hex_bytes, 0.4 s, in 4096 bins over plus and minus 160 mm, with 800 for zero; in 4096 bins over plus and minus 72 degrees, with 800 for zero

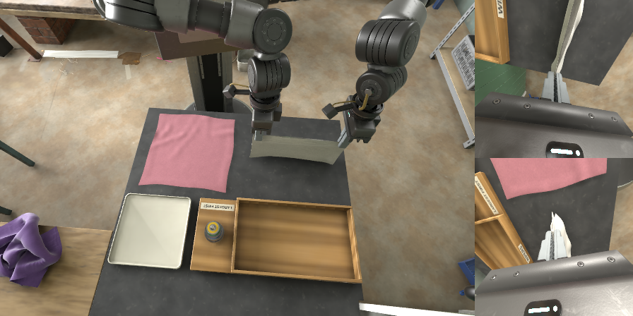R 67 597 377, -1 100 -9, 9 9 99, 4. L 295 598 356, -1 100 -10, 9 10 99, 3. Camera 718, 1 89 46, 100 -1 0

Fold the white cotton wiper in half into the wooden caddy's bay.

8094765FB9417FC7F4F3E8084975EF9357F4807FFF
